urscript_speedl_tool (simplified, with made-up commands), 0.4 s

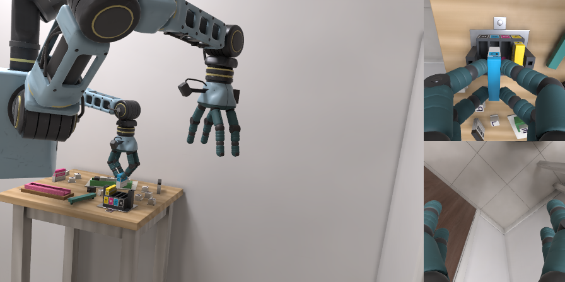R 15 135 824, 0 100 0, -51 0 86, 112, tips 19 -66 131, 19 66 131, -19 66 131, -19 -66 131. L -272 346 1286, 0 100 0, -97 0 25, 8, tips 19 12 130, 19 -13 130, -19 -13 130, -19 12 130. Base. Camera 1269, 2 15 99, 99 -11 0

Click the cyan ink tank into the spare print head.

right: speedl(in_tool([0.000, 0.000, 0.000, 0.00, 0.00, 0.00]), a=5)
right: rq_move(0)
right: set_thumb([0.000, 0.000, 0.000])
right: set_index([0.000, 0.000, 0.000])
right: set_middle([0.000, 0.000, 0.000])
right: set_ring([0.000, 0.000, 0.000])
left: speedl(in_tool([0.000, 0.000, 0.022, 0.02, 0.00, 0.03]), a=5)
left: rq_move(255)
left: set_thumb([0.000, 0.000, 0.000])
left: set_index([0.000, 0.000, 0.000])
left: set_middle([0.000, 0.000, 0.000])
left: set_ring([0.000, 0.000, 0.000])
set_base([0.000, 0.000, 0.000])
